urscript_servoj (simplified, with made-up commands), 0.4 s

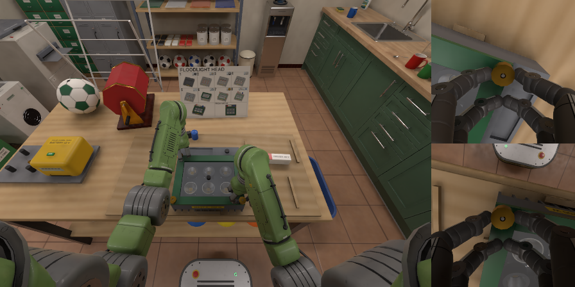R joints -19 -34 63 89 105 165 20, 372 -98 121, 0 0 -100, -24 97 0, 23, tips 19 -19 147, 18 19 147, -18 7 143, -18 -8 143. L joints -6 7 55 45 128 137 -27, 569 147 122, 0 0 -100, 95 32 0, 22, tips 18 19 147, 18 -20 147, -18 -7 143, -18 7 143. Torso joints 802. Base. Head 0 52. Camera 109 0 783, 62 0 -79, 0 -100 0
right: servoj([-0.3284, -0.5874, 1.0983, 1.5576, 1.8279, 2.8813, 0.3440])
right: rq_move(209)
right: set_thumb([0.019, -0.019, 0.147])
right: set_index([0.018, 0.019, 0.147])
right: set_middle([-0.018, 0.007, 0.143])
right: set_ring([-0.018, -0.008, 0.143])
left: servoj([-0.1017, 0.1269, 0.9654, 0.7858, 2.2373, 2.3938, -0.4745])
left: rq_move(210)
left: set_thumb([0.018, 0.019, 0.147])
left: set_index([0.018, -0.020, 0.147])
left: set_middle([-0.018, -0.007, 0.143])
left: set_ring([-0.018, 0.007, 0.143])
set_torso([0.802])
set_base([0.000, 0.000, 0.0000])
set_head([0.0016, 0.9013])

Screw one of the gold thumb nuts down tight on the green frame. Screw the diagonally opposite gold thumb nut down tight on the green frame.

right: servoj([-0.2801, -0.6181, 1.0880, 1.6020, 1.8148, 2.8951, 1.2551])
right: rq_move(241)
right: set_thumb([0.019, -0.011, 0.144])
right: set_index([0.017, 0.007, 0.143])
left: servoj([-0.0994, -0.0023, 1.1695, 0.6721, 2.2847, 2.3264, -1.4149])
left: rq_move(241)
left: set_thumb([0.019, 0.009, 0.144])
left: set_index([0.019, -0.005, 0.142])
left: set_middle([-0.018, -0.004, 0.142])
left: set_ring([-0.018, 0.006, 0.142])
set_base([0.000, 0.000, -0.0001])
